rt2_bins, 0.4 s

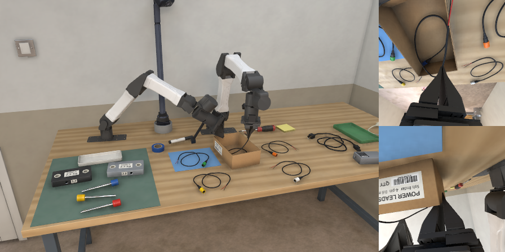R 250 269 61, -16 81 -56, -98 -20 0, 2. L 377 357 120, 15 -5 -99, 26 96 -1, 2. Camera 1495 -71 692, -90 13 -41, 15 99 0

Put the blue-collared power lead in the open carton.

0 128 128 128 128 128 128 255 127 124 123 111 125 201 255
